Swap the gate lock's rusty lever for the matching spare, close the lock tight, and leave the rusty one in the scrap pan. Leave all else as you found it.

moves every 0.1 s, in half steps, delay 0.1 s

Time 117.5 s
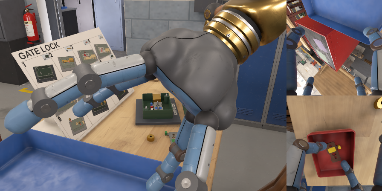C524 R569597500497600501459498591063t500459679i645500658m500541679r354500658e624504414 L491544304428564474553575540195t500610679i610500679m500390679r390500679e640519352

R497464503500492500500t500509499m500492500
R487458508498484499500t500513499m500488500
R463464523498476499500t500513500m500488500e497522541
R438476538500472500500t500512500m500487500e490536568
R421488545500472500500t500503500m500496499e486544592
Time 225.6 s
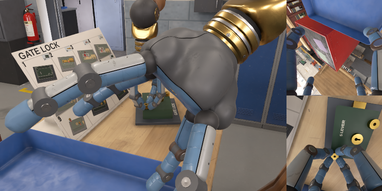C524 R501588425500600500568500426017t500483676i518499677m501519678r482500677e549473506 L491544304428564474553575540195t500610679i610500679m500390679r390500679e640519352

R501498498499602502500
R501498498499602502500e532540494
R501498498500602500500t500506497i486503493m498488493r511500494
R501498498500604500500
R499498497501606503500e535542484
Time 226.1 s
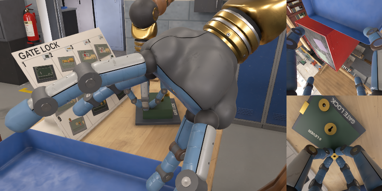C524 R502588425501600500476500403017t500482677i518499678m501518677r482499677e559484505 L491544304428564474553575540195t500610679i610500679m500390679r390500679e640519352

R499498497501606503500
R499498497499606502500m498489494r511502494e536538481
R499498497499606502500
R499498497499608502500
R498498499501610503500t500508496i488503493m499490495r512502494e537538472
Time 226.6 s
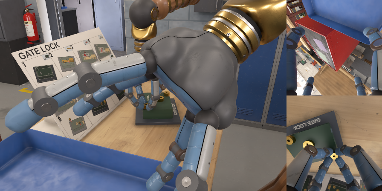C524 R502588425501600500404501471017t500482677i517499677m499518677r482498678e570496500 L491544304428564474553575540195t500610679i610500679m500390679r390500679e640519352

R498496499502610501500
R498496499499610502500e534532467
R498498499501610503500
R498498499501608503500e532526467
R500498500501606503500i489501494m501490495
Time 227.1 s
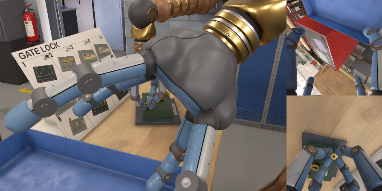C524 R502588425502600500427501569017t500483677i517500677m499519677r481499678e580504491 L491544304428564474553575540195t500610679i610500679m500390679r390500679e640519352

R500498500501606503500e527520469
R500498500501604503500
R500498500501602503500m501489494r514502492
R500498500499588502500e516512478
R500498500499550502500
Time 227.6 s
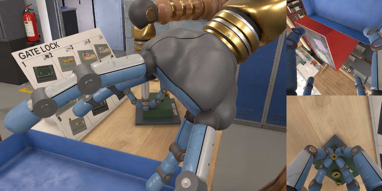C524 R501588425501600499515501599017t500483677i517500677m500519678r481500678e587509483 L491544304428564474553575540195t500610679i610500679m500390679r390500679e640519352

hold
hold
R499496502t500506497i490501495r512501494
Rt500503499i495500498m500495498r506500498
R500492500t500499500i501500500m501500500r499500500
R502490501500492500500m500501500
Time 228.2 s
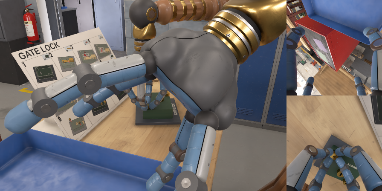C524 R501588425500600499522501598019t500483677i518500678m500520679r480500679e588510483 L491544304428564474553575540195t500610679i610500679m500390679r390500679e640519352

R502492501500456500500t500498499i502500499m500501499r499500499
R502494501500418500500t500498500i502500500m500502499r499500499e477486524
R501494503500400500500t500497500i503500500m500503500r497500500
R501498503500394500500i503500500e468478531
R502498501498394499500t500497500i503500500r498500500
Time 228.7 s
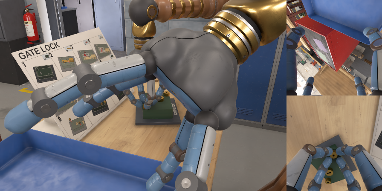C524 R501587425500600500451500587025t500479677i521500677m500523678r477500678e583507489 L491544304428564474553575540195t500610679i610500679m500390679r390500679e640519352

R502498501498394499500t500497501i503500501m500501500r498500500e463472534
R504498501500392500500t500497502i503500502m500501501
R501498503500390500500t500497502m500502501r498500501e457466532
R502498501499390497500i502500501
R502498501499390497500t500499500e454460529
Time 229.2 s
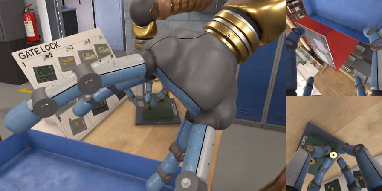C524 R501587425500600501400500501031t500475679i525500679m500525679r475500679e573499498 L491544304428564474553575540195t500610679i610500679m500390679r390500679e640519352

R502498501498390499500
R501498503500392500500e454458524
R502498501501394498500
R502496501499396497500
R502496501498396499500e459454514
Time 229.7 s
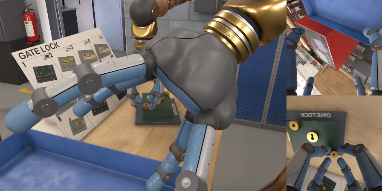C524 R501587425500600501448501414032t500474679i526500679m500526679r475500679e562488504 L491544304428564474553575540195t500610679i610500679m500390679r390500679e640519352

R502498501500394500500
R502498501500396500500
R504498501499398497500e463458504
R504496501499398497500
R502498501500398500500
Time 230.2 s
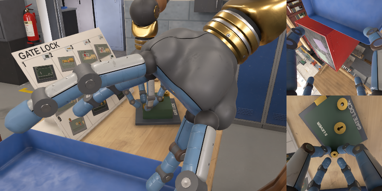C524 R501587425500600501544501410032t500474679i526500679m500526679r475500679e552475507 L491544304428564474553575540195t500610679i610500679m500390679r390500679e640519352

R502498501500400500500e466458495
R502498501500400500500
R501496503498400499500
R502500501498400499500e472464490
R502502501500402500500
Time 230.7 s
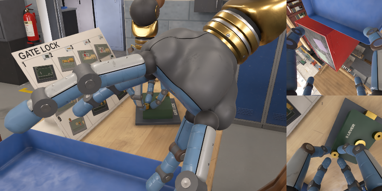C524 R501587425499600500599501486032t500474679i526500679m500526679r475500679e543464505 L491544304428564474553575540195t500610679i610500679m500390679r390500679e640519352

R502504501500404500500t500501500i499500500m500499500r501500500
R502504501500404500500
R501502503500414500500t500503500i496500500m500496500r503500500e480474485
R502500501500450500500t500505500i495500500m500495500r505500500
R502500501500484500500i495500500m501495500r505500500
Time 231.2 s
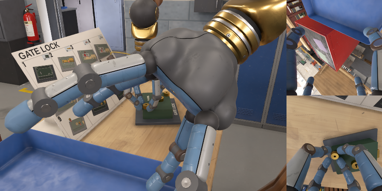C524 R501588425500600500581500559026t500478679i522500679m499523679r477500679e538457502 L491544304428564474553575540195t500610679i610500679m500390679r390500679e640519352

Rt500500499i499500500m501499500r501500500
Rt500502498i495500497m501495497r504500497
Rt500506497i489500494m501489494r510500494
Rt500510495i484500490m501483490r515500491
Ri485500491
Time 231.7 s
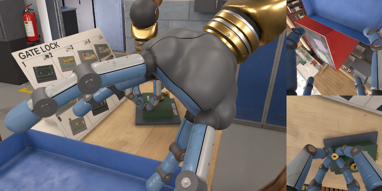C524 R501588425500600500580500560018t500483676i518500677m500520678r482499677e538458502 L491544304428564474553575540195t500610679i610500679m500390679r390500679e640519352

R502498501500510500500
R502498501500546500500r513501493
R500498500499582502500m500485492
R500496500499596502500i486503493e520530509
R502496501500596500500i486503492
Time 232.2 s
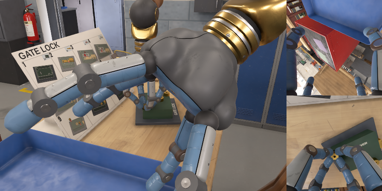C524 R501588425500600500599500513017t500483676i518498677m500519677r482500677e542463504 L491544304428564474553575540195t500610679i610500679m500390679r390500679e640519352

R500498500500598500500
R501498498499600502500r513499493e526534505
R503498499499600502500i485504492
R503498499500602500500r512499493
R501496498500602500500i486504492m498485492e526538498
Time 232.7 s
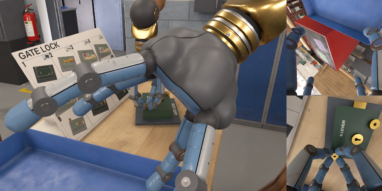C524 R501588425500600500567500426017t500483676i518498677m501519677r483500677e550473506 L491544304428564474553575540195t500610679i610500679m500390679r390500679e640519352

R501498498499600502500
R501498498501600503500i485504491
R501498498500604500500e531540489
R501498498500606500500
R499496497501606503500
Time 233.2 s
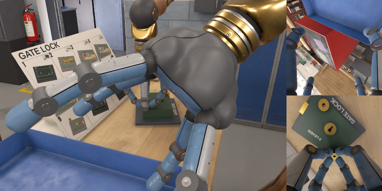C524 R502588425501600500475501403017t500482676i518498677m500518677r483499676e559484505 L491544304428564474553575540195t500610679i610500679m500390679r390500679e640519352

R499496497501606503500e537542483
R499496497499606502500
R499496497499606502500i485505491m499488493e537538479
R499496497499606502500
R499496497501608503500
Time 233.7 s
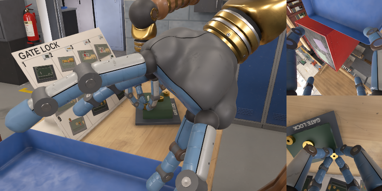C524 R502588425501600500404501470017t500482677i518499677m500518677r482498677e570496500 L491544304428564474553575540195t500610679i610500679m500390679r390500679e640519352

R498496499502610501500e536534468
R498496499501612503500i486505493
R498496499501610503500e534528469
R500496500499608502500
R500496500501606503500t500509495i488501493e528522467
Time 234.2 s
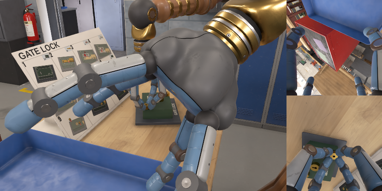C524 R502588425502600499427502569017t500482677i517502677m499518677r481498677e581505491 L491544304428564474553575540195t500610679i610500679m500390679r390500679e640519352

R500496500501606503500
R500496500501604503500e523516470
R500496500501602503500
R500496500499588502500
R500496500499550502500i488500494r515500492
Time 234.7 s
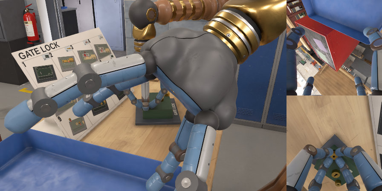C524 R501588425501600499515501599017t500483676i517500677m500518677r481500677e588510483 L491544304428564474553575540195t500610679i610500679m500390679r390500679e640519352

hold
Rt500507496i488502493m497487493r515497492
hold
R500496500500500500500t500505498i492502496m498491496r510498495
Rt500501499i498500499m500498499r503500499
R500494500t500499500i501500500m500501500r499500500
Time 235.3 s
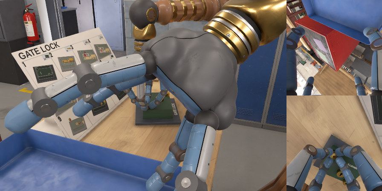C524 R501588425501600499522501598018t500482677i517499677m501519678r480501678e588510482 L491544304428564474553575540195t500610679i610500679m500390679r390500679e640519352

R502492501t500499500i502500500m500501500
R502492501500492500500t500498500i502500500m500501499r499500499
R502492501500474500500t500498500i503500500m500502499r499500499e485492512
R502494501500458500500i502500500e483490518
R502500501500452500500t500498500i503500500r498500500
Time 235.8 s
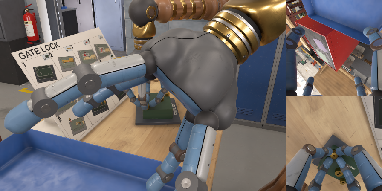C524 R501587425500600500504500600023t500480677i520499677m501522677r478501677e587509484 L491544304428564474553575540195t500610679i610500679m500390679r390500679e640519352

R504504501500452500500t500498501i503500501m500501501r499499501
R504506501500452500500t500497502i503500502m499502502r498499502
R502504501500458500500t500500502i499501502m499500502r501499502
R502502501500476500500t500503501i497501501m499497501r504499501e486492510
Rt500504500i495500500m500495500r505500500
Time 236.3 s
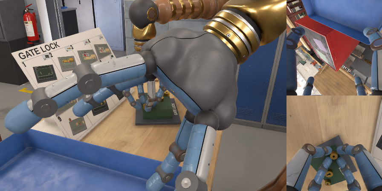C524 R501588425500600500466500594025t500478679i522500679m500523679r478500679e584507487 L491544304428564474553575540195t500610679i610500679m500390679r390500679e640519352

Rt500501499i497500498m500497498r503500498
Rt500504497i492500495m500493495r508500495
Rt500508495i487500492m500487492r514500492
R502498501499510502500t500509495i486500492m500485492r516500491
R502498501499538502500
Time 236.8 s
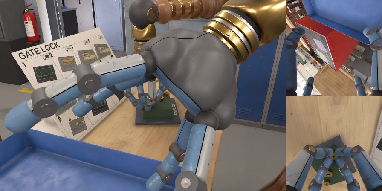C524 R501588425501600500468500595017t500482677i517500677m500518677r481500677e585508487 L491544304428564474553575540195t500610679i610500679m500390679r390500679e640519352

R502498501500562500500m500487493
R500496500500572500500i487502493m498487493e508506482
R500496500499564502500i487503493r515497492
R502498501499536502500i488505493m495487493r515494492
R502498501500512500500
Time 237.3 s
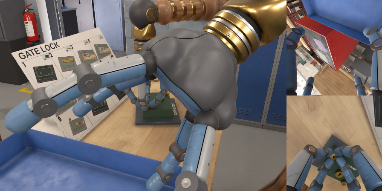C524 R501588425500600499520501598016t500483676i516497676m503518677r481504677e588510483 L491544304428564474553575540195t500610679i610500679m500390679r390500679e640519352

Ri488507494m494487493r515492492
hold
Rt500504498i492504496m496491496r510496495
R503496499t500501500i498501499m499498499r503499499
R503494499t500499500i501500500m500501500r499500500
R502492501t500498500i501500500
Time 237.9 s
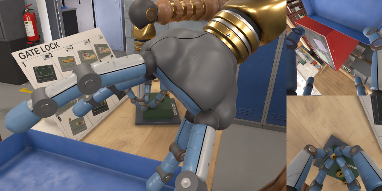C524 R501588425501600500521500598018t500482677i517497677m504520678r479505678e588510483 L491544304428564474553575540195t500610679i610500679m500390679r390500679e640519352

R502492501i502500499m500501499r499499499
Rt500498500i502500499m500502499r498500499
hold
Rt500498500i503500500m499501500r498500500
Rt500497501i505502502m498502501r498498501
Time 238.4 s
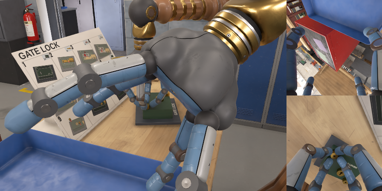C524 R501587425501600500521500598023t500479677i519497676m503522677r477504677e588510483 L491544304428564474553575540195t500610679i610500679m500390679r390500679e640519352

Rt500496501i505502502m497503501r498497501
Rt500497502i504502502m498503502r498497501
R504488501t500498501
R504474501t500497501i503501501m499503501r497499501
R504464501503492505500t500492500i508501500m499508500r492499500
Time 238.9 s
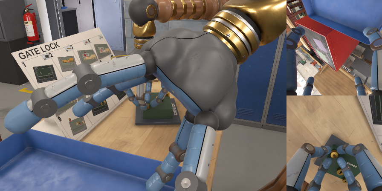C524 R501585425500600499521500598031t500475679i525499678m501525679r474501678e588510483 L491544304428564474553575540195t500610679i610500679m500390679r390500679e640519352

R504462501507482511500t500487500i514501500m499513500r487499500e505500510
R508458503513472517500t500484500i517500500m500517500r484500500
R511454506516464520500t500483501i518500501m500518501r482500501
R517454506518460521500t500483500i518500500m500518500r482500500
R520454509518460523500t500483500i518500500m500518500r482500500
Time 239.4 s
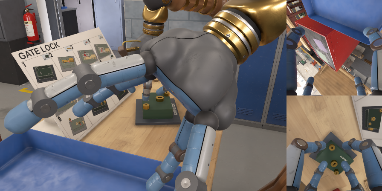C524 R502573426483598509494490599078t500450679i548500679m500548679r452500679e596513485 L491544304428564474553575540195t500610679i610500679m500390679r390500679e640519352

R522464510514466520500t500483500i518500500m500518500r482500500
R520474511514474515500t500485500i516500500m500516500r484500500
R518482510513478513500
R518482510511480512500
R516486510507484511500t500499500
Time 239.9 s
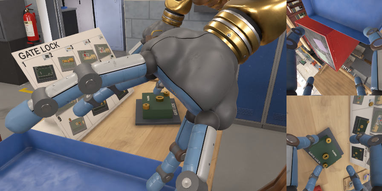C524 R507565428466593512471477593119t500430679i569500679m500569679r431500679e612518482 L491544304428564474553575540195t500610679i610500679m500390679r390500679e640519352

R515490507504488508500e530506506
R513490506504490508500e510500527
R509490510502490507500
R512492508500490506500
R514492509502490507500
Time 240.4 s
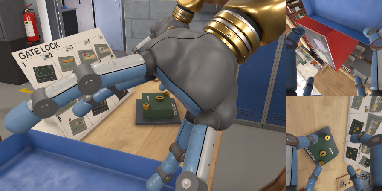C524 R509563430457590510463472589120t500430679i569500679m500569679r431500679e616517491 L491544304428564474553575540195t500610679i610500679m500390679r390500679e640519352

R513492506502490507500e488486555
R516490510501486509500
R526486517499478515500
R535484522500472519500
R542486527501468522500
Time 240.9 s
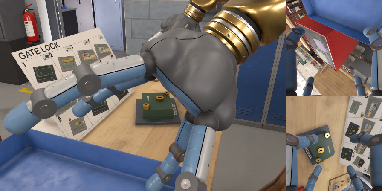C524 R514559433445583503452465580120t500430679i569500679m500569679r431500679e614510515 L491545304428564474553575540195t500610679i610500679m500390679r390500679e640519352

R545486530501464523500
R545486530499464523500
R542486527499466521500
R535488520500472519500
R527490513499478515500
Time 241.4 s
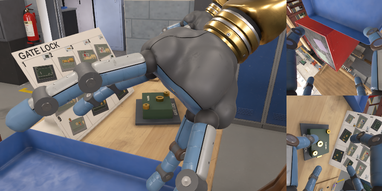C524 R525555440430570484438453563120t500430679i569500679m500569679r431500679e619493543 L491544304428564474553575540195t500610679i610500679m500390679r390500679e640519352

R516494508499486508500
R508496503
hold
hold
hold
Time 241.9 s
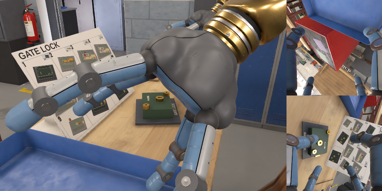C524 R527555441429567479436451559120t500430679i569500679m500569679r431500679e620489548 L491544304428564474553575540195t500610679i610500679m500390679r390500679e640519352

hold
hold
hold
hold
hold
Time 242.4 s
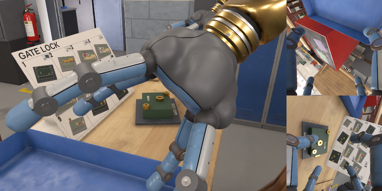C524 R527555441429567480436451559120t500430679i569500679m500569679r431500679e620489548 L491544304428564474553575540195t500610679i610500679m500390679r390500679e640519352

hold
hold
hold
hold
hold
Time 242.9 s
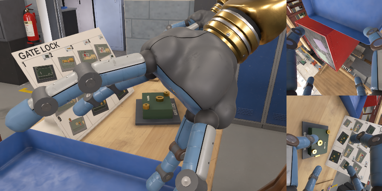C524 R527555441429567480436451559120t500430679i569500679m500569679r431500679e620489548 L491544304428564474553575540195t500610679i610500679m500390679r390500679e640519352

done
